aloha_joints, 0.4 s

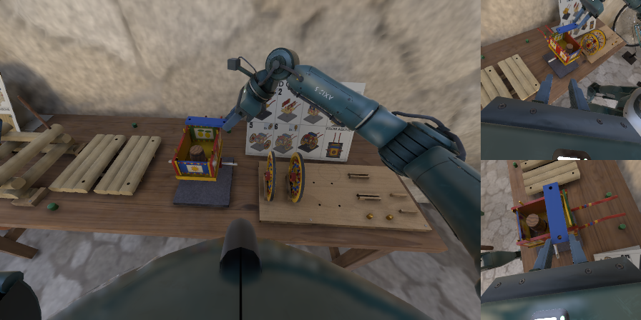R joints 73 19 -64 79 -92 73 -30, 542 36 228, 7 61 -79, 99 -12 0, 31. L joints 113 112 -83 119 -52 79 -37, 324 384 371, 49 -59 -64, -77 -64 -1, 32. Torso joints 414. Base. Head 0 48. Camera 108 0 544, 67 0 -74, 0 -100 0
[1.977, 1.952, -1.455, 2.072, -0.904, 1.379, -0.651, 0.29, 1.278, 0.334, -1.116, 1.383, -1.599, 1.271, -0.518, 0.28, 0.414, 0.000, 0.000, 0.000, 0.001, 0.837]

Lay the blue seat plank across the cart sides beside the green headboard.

[1.977, 1.953, -1.455, 2.071, -0.902, 1.379, -0.652, 0.29, 1.292, 0.239, -1.127, 1.248, -1.580, 1.276, -0.620, 0.00, 0.414, 0.000, 0.000, 0.000, 0.002, 0.837]
